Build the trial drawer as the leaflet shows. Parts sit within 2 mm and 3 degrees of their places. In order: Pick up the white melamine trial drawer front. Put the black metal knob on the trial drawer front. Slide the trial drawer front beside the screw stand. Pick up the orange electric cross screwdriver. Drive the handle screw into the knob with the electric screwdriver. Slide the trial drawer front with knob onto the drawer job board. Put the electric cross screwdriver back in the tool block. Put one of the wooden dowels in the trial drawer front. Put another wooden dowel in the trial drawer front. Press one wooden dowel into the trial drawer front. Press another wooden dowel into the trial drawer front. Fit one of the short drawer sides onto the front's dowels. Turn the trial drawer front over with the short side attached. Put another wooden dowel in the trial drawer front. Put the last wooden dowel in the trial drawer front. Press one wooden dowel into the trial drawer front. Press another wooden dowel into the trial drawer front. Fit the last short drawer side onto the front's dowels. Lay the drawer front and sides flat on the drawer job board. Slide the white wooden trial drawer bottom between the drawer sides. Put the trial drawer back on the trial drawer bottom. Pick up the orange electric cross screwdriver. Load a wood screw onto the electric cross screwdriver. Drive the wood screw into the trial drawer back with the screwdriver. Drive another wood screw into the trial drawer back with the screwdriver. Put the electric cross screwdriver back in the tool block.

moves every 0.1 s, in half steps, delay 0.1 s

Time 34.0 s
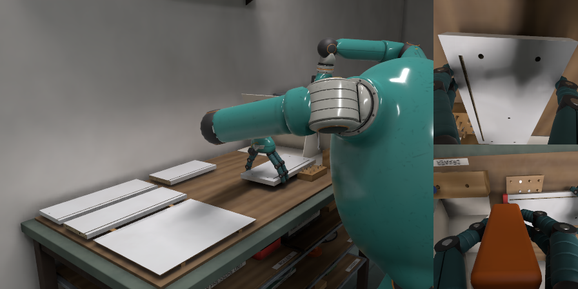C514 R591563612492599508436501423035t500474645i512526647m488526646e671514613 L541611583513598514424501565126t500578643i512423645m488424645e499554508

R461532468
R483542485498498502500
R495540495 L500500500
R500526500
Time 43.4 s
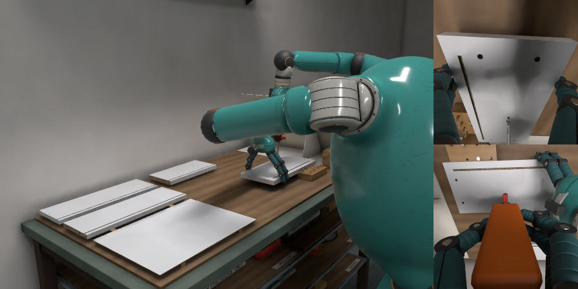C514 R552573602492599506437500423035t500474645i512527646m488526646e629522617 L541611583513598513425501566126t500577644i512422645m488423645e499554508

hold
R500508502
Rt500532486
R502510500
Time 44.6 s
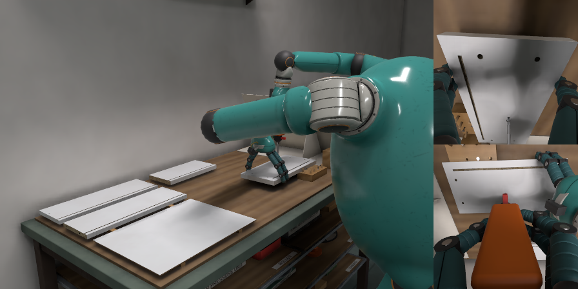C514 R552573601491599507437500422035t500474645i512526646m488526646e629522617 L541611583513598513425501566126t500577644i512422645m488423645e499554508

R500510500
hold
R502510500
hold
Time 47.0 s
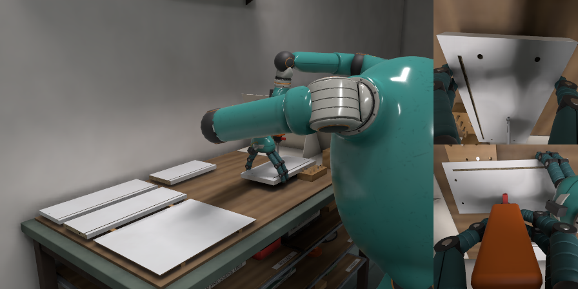C514 R552574601491599507437500422035t500474645i512526646m488526646e629522617 L541611583513598513425501566126t500577644i512422645m488423645e499554508

hold
hold
hold
hold
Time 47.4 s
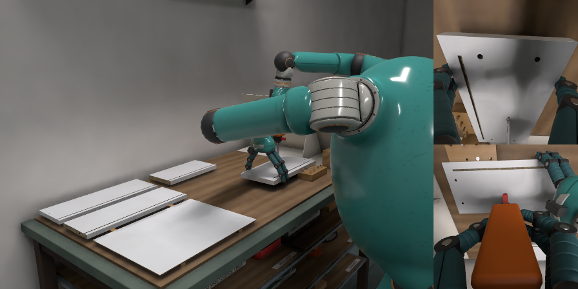C514 R552574601492599507437500422035t500474645i512526646m488526646e629522617 L541611583513598513425501566126t500577644i512422645m488423645e499554508

hold
hold
hold
hold
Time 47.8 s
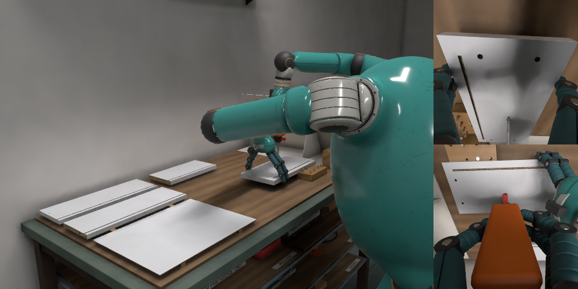C514 R552574601492599507437500422035t500474645i512526646m488526646e629522617 L541611583513598513425501566126t500577644i512422645m488423645e499554508

hold
hold
hold
hold
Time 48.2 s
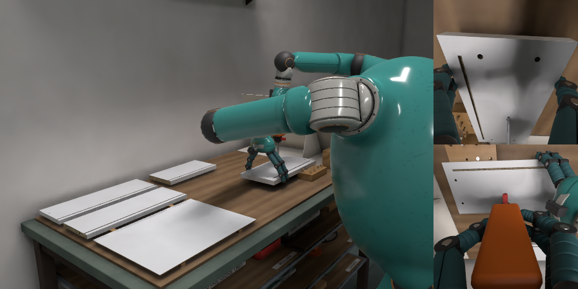C514 R552574601492599507437500422035t500474645i512526646m488526646e629522617 L541611583513598513425501566126t500577644i512422645m488423645e499554508

hold
hold
hold
hold
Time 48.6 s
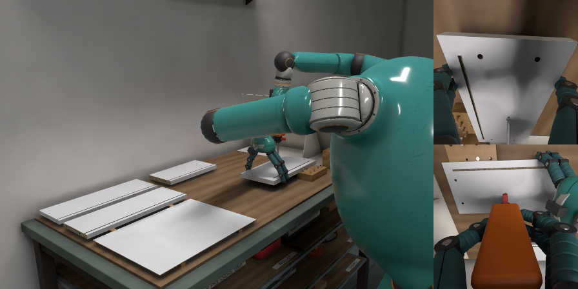C514 R552574601492599507437500422035t500474645i512526646m488526646e629522617 L541611583513598513425501566126t500577644i512422645m488423645e499554508

hold
hold
hold
hold
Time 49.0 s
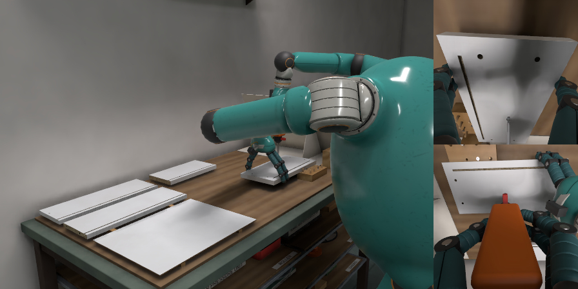C514 R552574601492599507437500422035t500474645i512526646m488526646e629522617 L541611583513598513425501566126t500577644i512422645m488423645e499554508

hold
hold
hold
hold
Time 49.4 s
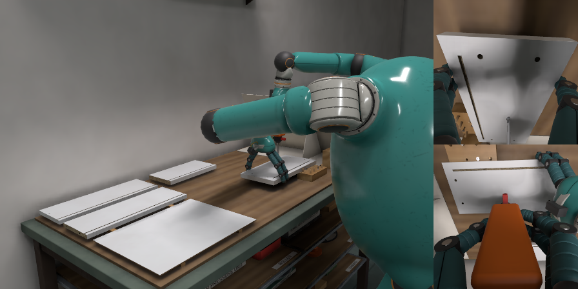C514 R552574601492599507437500422035t500474645i512526646m488526646e629522617 L541611583513598513425501566126t500577644i512422645m488423645e499554508

hold
hold
hold
hold
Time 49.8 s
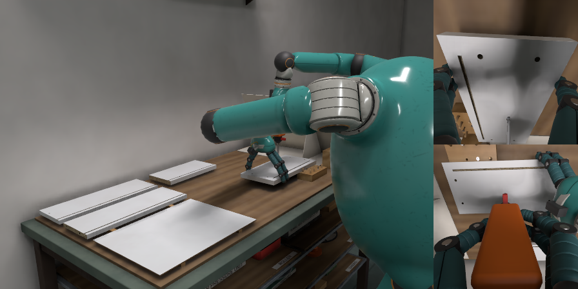C514 R552574601492599507437500422035t500474645i512526646m488526646e629522617 L541611583513598513425501566126t500577644i512422645m488423645e499554508

hold
hold
hold
hold
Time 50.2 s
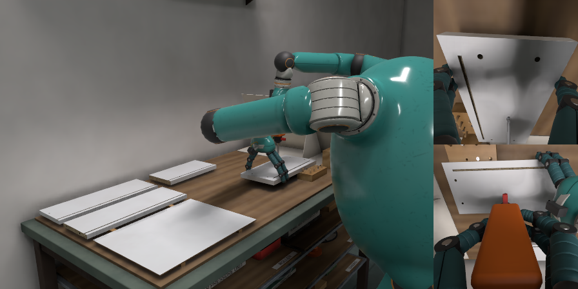C514 R552574601492599507437500422035t500474645i512526646m488526646e629522617 L541611583513598513425501566126t500577644i512422645m488423645e499554508

hold
hold
hold
hold
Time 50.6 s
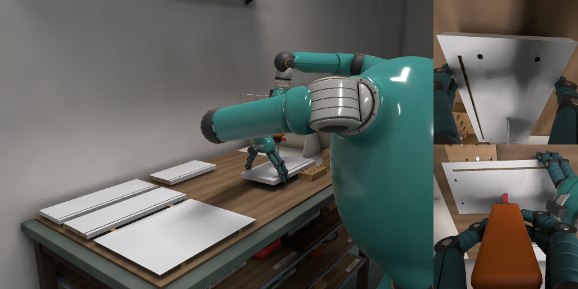C514 R553574601492599507437500422035t500474645i512526646m488526646e629522617 L541611583513598513425501566126t500577644i512422645m488423645e499554508

hold
hold
hold
hold
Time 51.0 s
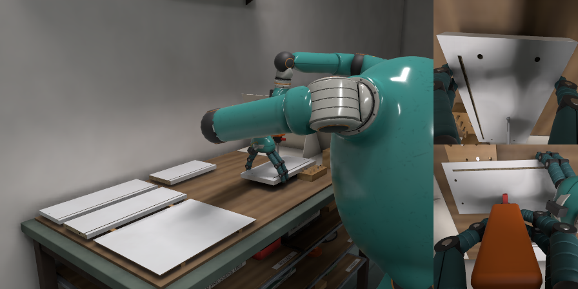C514 R553574601492599507437500422035t500474645i512526646m488526646e629522617 L541611583513598513425501566126t500577644i512422645m488423645e499554508

hold
hold
hold
hold
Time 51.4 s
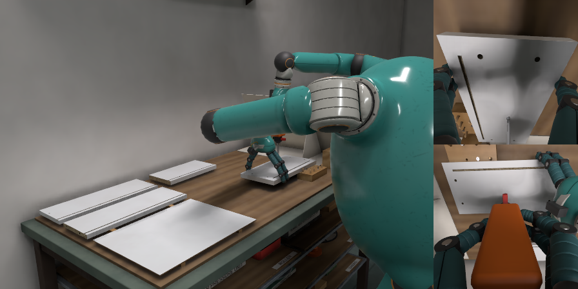C514 R553574601492599507437500422035t500474645i512526646m488526646e629522617 L541611583513598513425501566126t500577644i512422645m488423645e499554508

hold
hold
hold
hold
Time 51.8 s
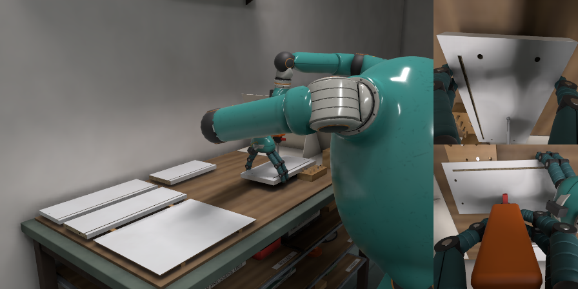C514 R553574601492599507437500422035t500474645i512526646m488526646e629522617 L541611583513598513425501566126t500577644i512422645m488423645e499554508

hold
hold
hold
hold
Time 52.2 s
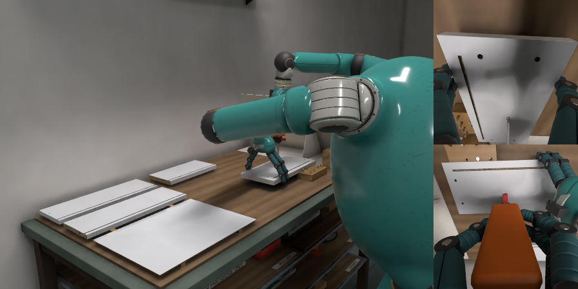C514 R553574601492599506437500422035t500474645i512526646m488526646e629522617 L541611583513598513425501566126t500577644i512422645m488423645e499554508

hold
R500506500
hold
Rt500532487i500471488
